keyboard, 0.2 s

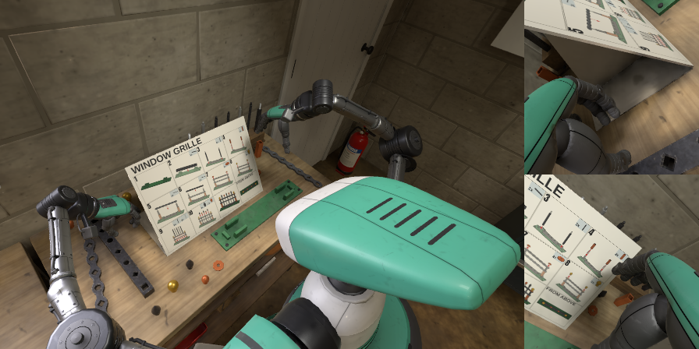R 109 519 658, 0 100 0, -72 0 70, 96, tips 15 -12 123, 21 106 124, 4 106 125, -13 107 122, -28 104 102. L -300 751 455, 1 100 0, -70 1 -72, 39, tips 15 -20 124, 24 -74 125, 6 -73 125, -10 -40 66, -21 -39 60. Base. Camera 815, 11 71 69, 99 -15 0

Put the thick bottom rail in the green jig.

L> a7 r2 s25 k1
